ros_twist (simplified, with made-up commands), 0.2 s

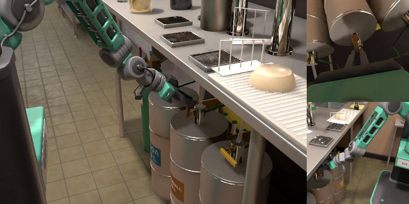R 346 -580 608, 11 -78 -61, 99 4 12, 16. Camera -680 -205 1174, 86 -20 -46, -25 -97 -3

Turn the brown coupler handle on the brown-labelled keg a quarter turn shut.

twist: {linear: {x: -0.036, y: -0.003, z: -0.011}, angular: {x: 0.00, y: -0.54, z: -0.43}}
gripper: {position: 0.000}
